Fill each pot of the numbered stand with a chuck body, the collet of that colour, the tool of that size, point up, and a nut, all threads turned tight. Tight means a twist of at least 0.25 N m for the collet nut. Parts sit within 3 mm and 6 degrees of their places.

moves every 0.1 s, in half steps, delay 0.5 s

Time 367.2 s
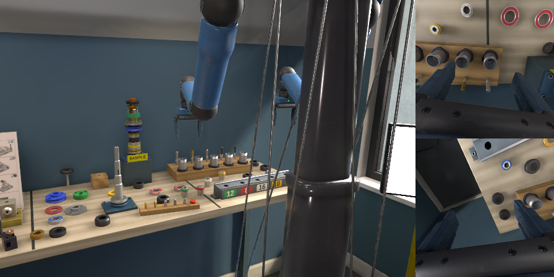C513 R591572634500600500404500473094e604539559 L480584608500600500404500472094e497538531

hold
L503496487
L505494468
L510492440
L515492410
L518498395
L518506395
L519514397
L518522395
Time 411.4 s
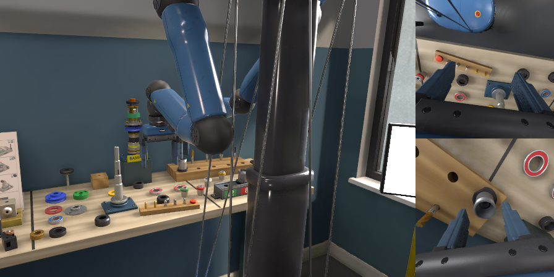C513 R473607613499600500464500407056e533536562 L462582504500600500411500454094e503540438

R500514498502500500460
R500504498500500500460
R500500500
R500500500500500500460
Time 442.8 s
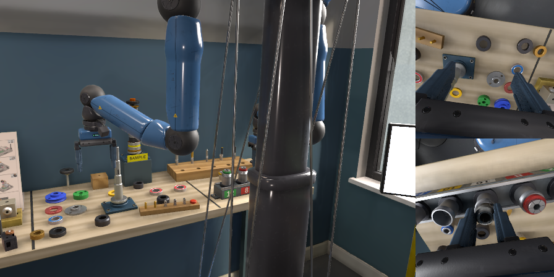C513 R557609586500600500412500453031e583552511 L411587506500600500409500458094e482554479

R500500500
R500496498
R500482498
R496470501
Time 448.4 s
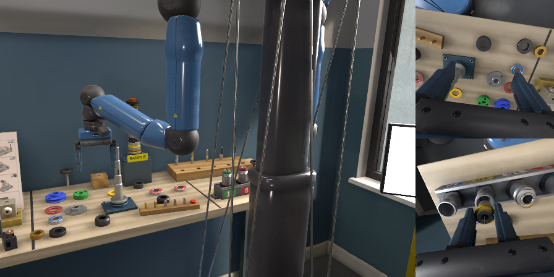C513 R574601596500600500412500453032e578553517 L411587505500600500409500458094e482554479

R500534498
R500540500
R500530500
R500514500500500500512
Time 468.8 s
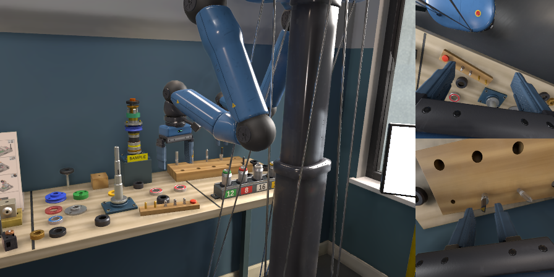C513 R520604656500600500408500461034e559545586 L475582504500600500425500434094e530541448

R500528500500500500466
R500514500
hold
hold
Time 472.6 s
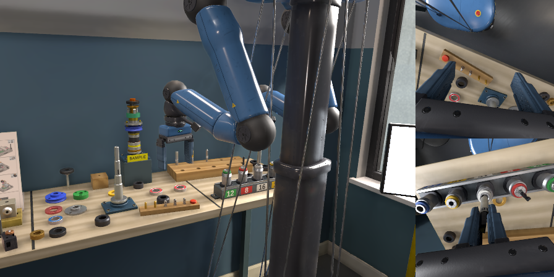C513 R557590586500600500412500452015e599545520 L475582504500600500425500434094e530541448

R500508500
hold
R500500500
hold
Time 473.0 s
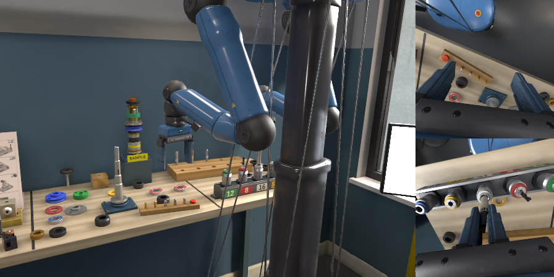C513 R556591586500600500412500452015e599545520 L475582504500600500425500434094e530541448

R500502500
R500522500
R500544500
R500552500
R500550500
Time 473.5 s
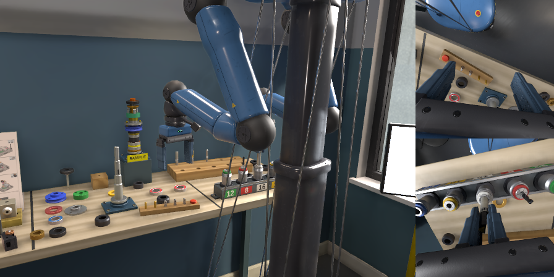C513 R556593586500600500412500452015e599544519 L475582504500600500425500434094e530541448

R500534500
R500516500500500500517
hold
hold
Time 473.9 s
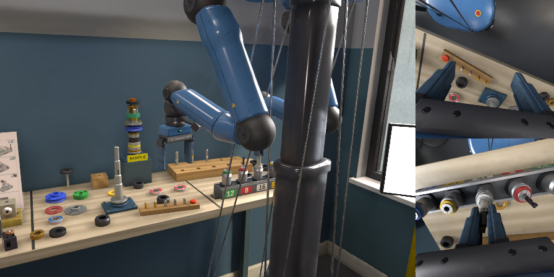C513 R556598586500600500412500452015e599544519 L475582504500600500425500434094e530541448

hold
hold
hold
R500496500
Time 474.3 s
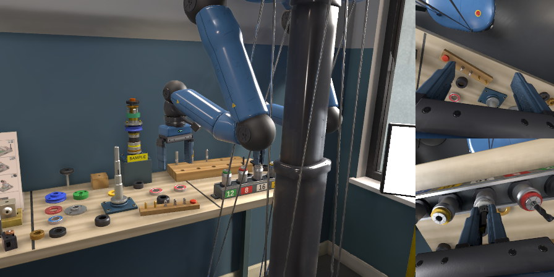C513 R556606586500600500412500452015e599544519 L475582504500600500425500434094e530541448

R500480498
R500462498
R500446500
R499440504
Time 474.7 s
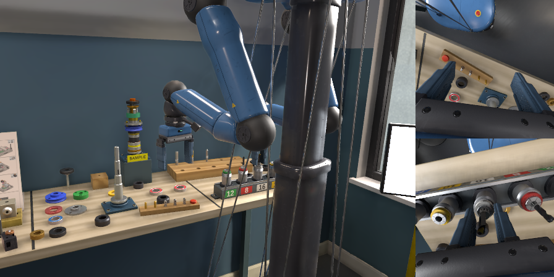C513 R556606586500600500412500452032e599544519 L475582504500600500425500434094e530541448

R484458520500502500500
R466482539500502500497
R448496558
R434500569500502500500
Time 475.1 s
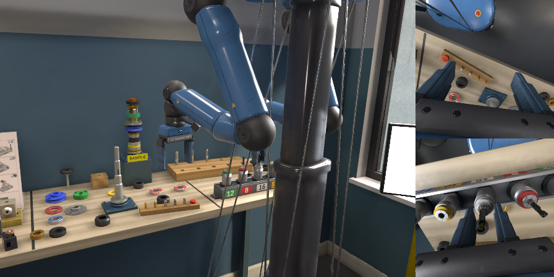C513 R556602586500600500412500452032e599544519 L475582504500600500425500434094e530541448

R424500570500504500500
R423500566500504500500
R422502562
R419502558500502500500
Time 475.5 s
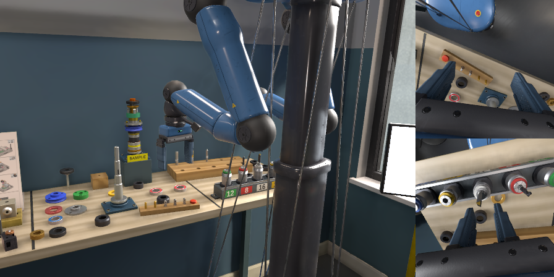C513 R553593590500600500412500453032e596547525 L475582503500600500425500434094e530541448

R416504555500504502500
R416506553
R416508553500502500500
R416508553500502500500
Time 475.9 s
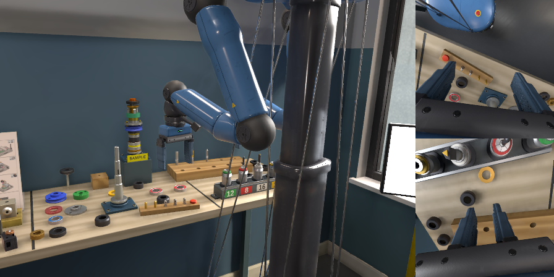C513 R537593605500600500411500455029e585553544 L475582504500600500425500434094e530541448

R416510553500504502500
R416512551
R417516551500502502500
R422520552
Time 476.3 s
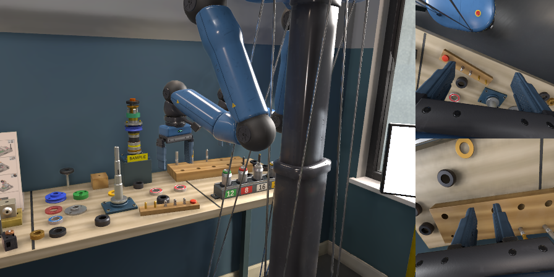C513 R519594618500600500410500457029e571553560 L475582504500600500425500434094e530541448

R433526547502502501500
R447528535
R468524522500502500500
R488516509
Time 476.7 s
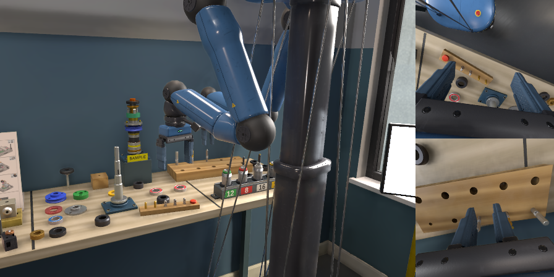C513 R500597629500600499409500459029e556548574 L475582504500600500425500434094e530541448

R499508502
hold
hold
hold
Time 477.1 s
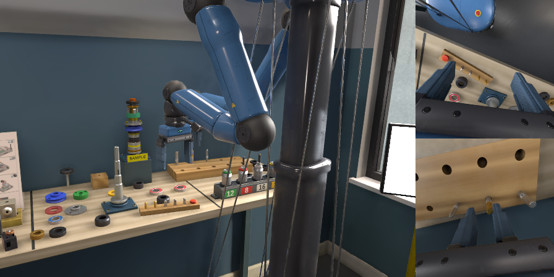C513 R484602639500600500408500460029e543541585 L475582504500600500425500434094e530541448

R500514500
R500530500
R500546500
R500554500
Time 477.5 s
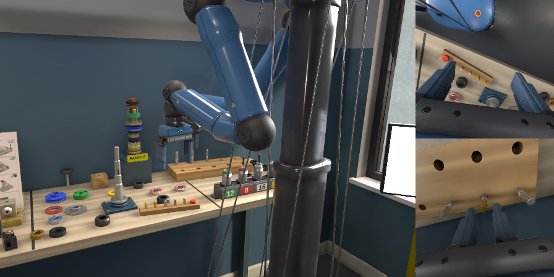C513 R483605640500600500408500461029e541539587 L475582504500600500425500434094e530541448

R502544500
R500526500502500501471
R500514500
R502506500500500500500
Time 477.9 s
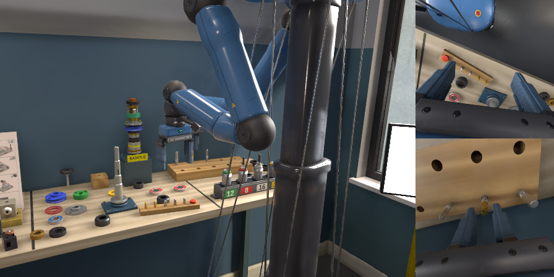C513 R483608640500600500408500461029e541539587 L475582504500600500425500434094e530541448

R500500500
hold
hold
hold
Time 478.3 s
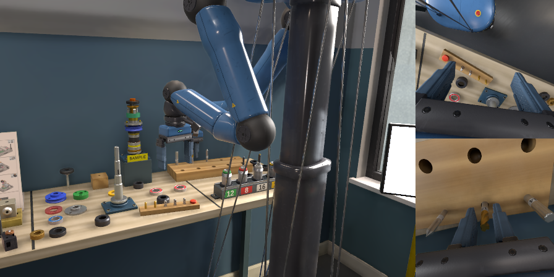C513 R483617640500600500408500461029e540538588 L475582504500600500425500434094e530541448

hold
R500484500
R500466500
R500450500
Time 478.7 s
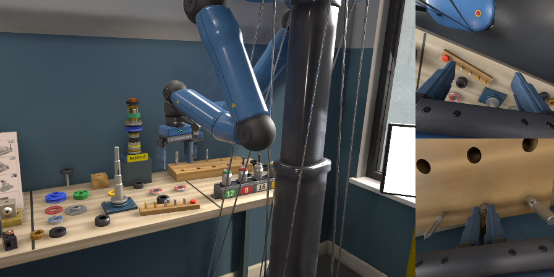C513 R483618640500600500408500461011e539537588 L475582504500600500425500434094e530541448

R501444498
R507444488
R514446472500498500500
R527450448
R538454427500498500500
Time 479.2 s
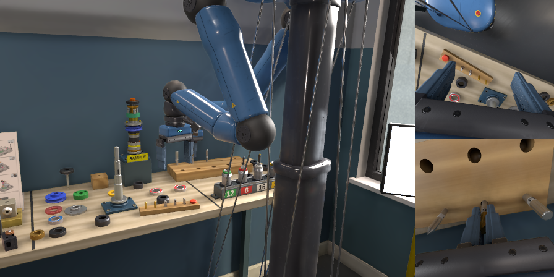C513 R483615640500600500408500461011e540538587 L475582504500600500425500434094e530541448

R545462413500496498500
R546470409498496499500
R548476408
R548482408500498500500
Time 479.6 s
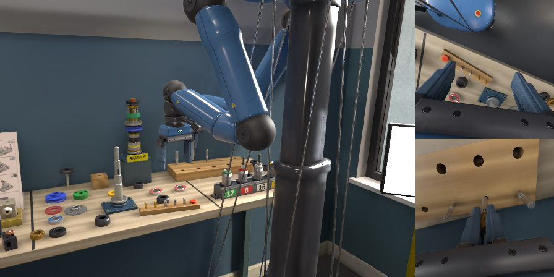C513 R484602637500600500408500460011e544541583 L475582504500600500425500434094e530541448

R546486407500496500500
R548490406498496499500
R548492406498496499500
R548494406
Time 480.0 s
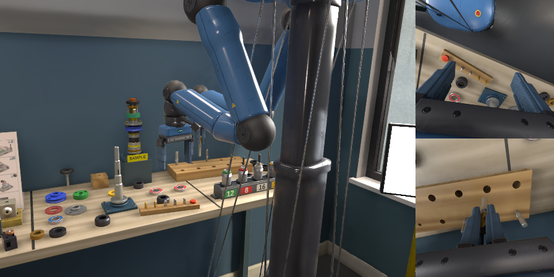C513 R494594620500600501409500458011e555549571 L475582504500600500425500434094e530541448

R549496406500496500500
R548500406
R542502416498498500500
R537504430498498499500
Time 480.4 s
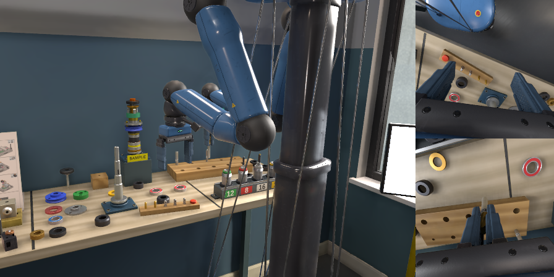C513 R504590600500600500410500456011e569553558 L475582504500600500425500434094e530541448

R525506451
R514506472498498500500
R505504488
R501502496500500500500
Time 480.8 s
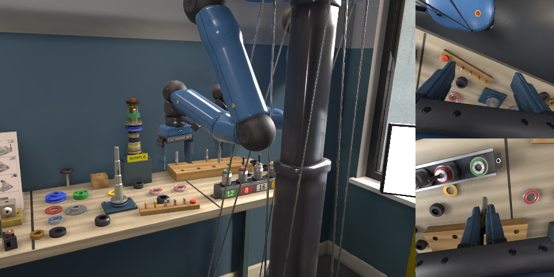C513 R515589579500600501411500454011e586553550 L475582504500600500425500434094e530541448

hold
R500500500
hold
R500510500
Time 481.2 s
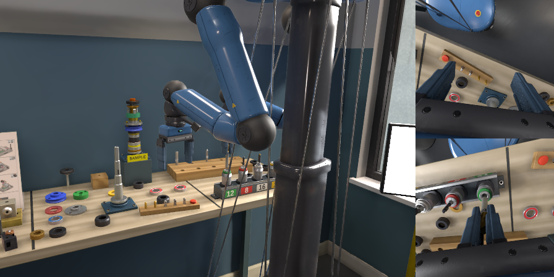C513 R521590568500600500412500453011e596552548 L475582504500600500425500434094e530541448

R500520500
R500514500
hold
hold
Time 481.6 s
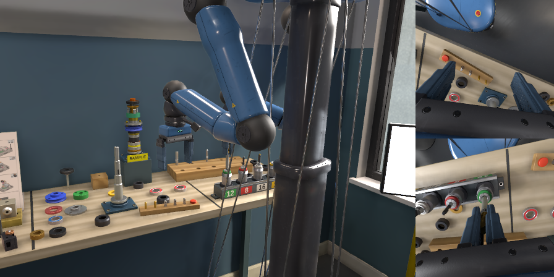C513 R521590567500600500412500453011e596552548 L475582504500600500425500434094e530541448

R500524500
R500546500
R500554500
R500550500
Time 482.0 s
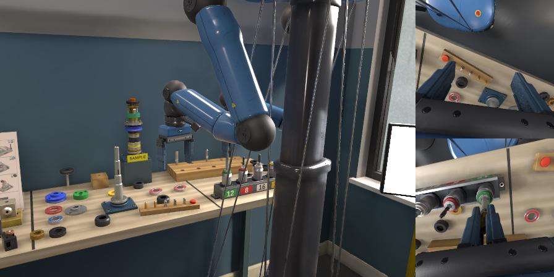C513 R521593567500600500412500453011e597551548 L475582504500600500425500434094e530541448

R500534500
R500516500500500500517
hold
hold
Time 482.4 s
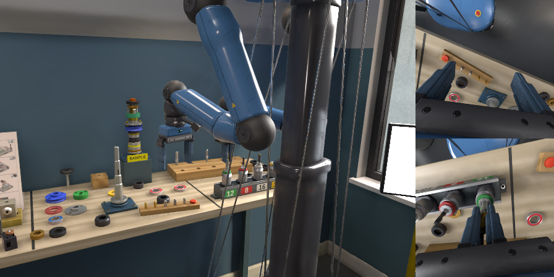C513 R521600567500600500412500453011e598551548 L475582504500600500425500434094e530541448

hold
hold
hold
R500496500
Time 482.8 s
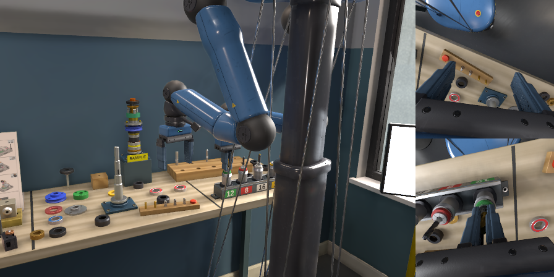C513 R521606567500600500412500453011e598551548 L475582504500600500425500434094e530541448

R500480500
R500462500
R500446500
R498438500
